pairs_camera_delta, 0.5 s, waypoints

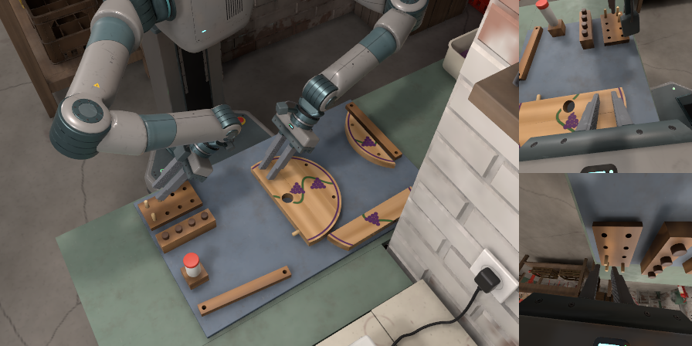R -254 44 1337, -66 62 43, 36 76 -54, 26. L 22 -7 1399, -49 72 49, -53 -69 50, 29. Base. Camera 1966, -1 -58 -81

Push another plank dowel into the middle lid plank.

R: position x=-1 y=+12 z=+16 rotation rx=+0.1 ry=+0.0 rz=+0.0 | L: position x=-4 y=+12 z=+22 rotation rx=+1.6 ry=+0.7 rz=-0.4 | base forward=+0 left=+0 turn_left=+0.0
